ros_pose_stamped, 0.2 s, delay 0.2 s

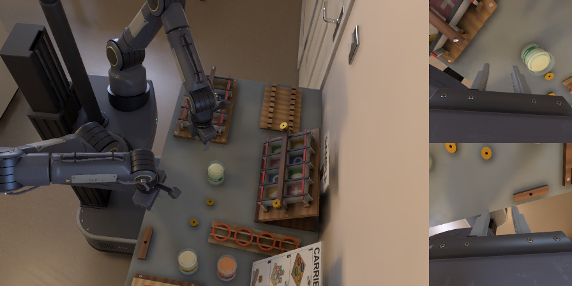R 264 -337 150, 3 4 -100, -26 -96 -4, 40. L 375 -89 117, 0 0 -100, 59 -81 0, 40. Base. Camera 482 -830 1245, -5 55 -83, 99 11 1
right_pose: {position: {x: 0.2644, y: -0.3372, z: 0.1504}, orientation: {x: -0.991, y: 0.132, z: -0.013, w: 0.021}}
right_gripper: {position: 0.0399}
left_pose: {position: {x: 0.3747, y: -0.0886, z: 0.1175}, orientation: {x: -0.950, y: -0.311, z: 0.000, w: 0.002}}
left_gripper: {position: 0.0401}
base: {forward: 0.0000, left: 0.0000, turn_left: 0.000}

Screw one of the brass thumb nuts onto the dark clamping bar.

right_pose: {position: {x: 0.2491, y: -0.4205, z: 0.1388}, orientation: {x: -1.000, y: 0.019, z: 0.001, w: 0.004}}
left_pose: {position: {x: 0.4034, y: -0.1908, z: 0.1112}, orientation: {x: -0.936, y: -0.352, z: -0.002, w: 0.000}}
base: {forward: 0.0000, left: 0.0001, turn_left: 0.000}
